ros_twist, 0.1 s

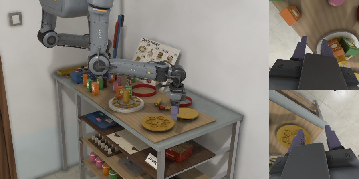R 332 -398 158, 0 0 -100, -74 -67 0, 57. L 328 248 142, 0 0 -100, 76 -65 0, 40. Base. Camera -731 -1584 935, 53 76 -38, 82 -57 1

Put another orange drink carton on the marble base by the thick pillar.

right_twist: {linear: {x: 0.000, y: 0.000, z: 0.000}, angular: {x: 0.00, y: 0.00, z: 0.00}}
right_gripper: {position: 0.057}
left_twist: {linear: {x: -0.078, y: 0.182, z: -0.015}, angular: {x: 0.02, y: 0.01, z: 1.60}}
left_gripper: {position: 0.040}
cmd_vel: {linear: {x: 0.000, y: 0.000}, angular: {z: 0.00}}
